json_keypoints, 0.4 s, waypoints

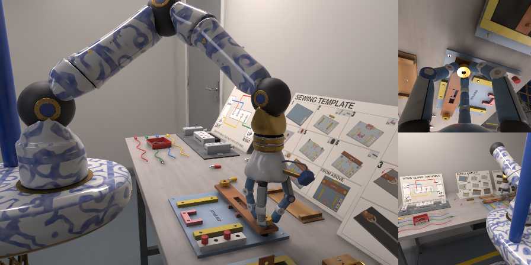R 481 -216 50, 0 -1 -100, -98 21 0, 24, tips 0 -21 147, 17 9 146, -17 10 146. Base. Camera 177 -697 360, 31 93 -22, 95 -32 0
{"arm": {"points": [481.0, -215.2, 170.3, 502.4, -220.5, 50.3, 459.5, -211.2, 50.2], "thumb": [0.0, -21.3, 146.9], "index": [16.5, 8.6, 146.1], "middle": [-17.1, 10.1, 146.1]}, "base": [0.0, 0.0, 0.000]}

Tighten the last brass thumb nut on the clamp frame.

{"arm": {"points": [481.4, -213.8, 170.5, 503.2, -202.9, 50.4, 458.1, -225.1, 50.6], "thumb": [0.0, -24.7, 146.0], "index": [20.4, 11.0, 145.3], "middle": [-19.2, 11.1, 146.1]}}
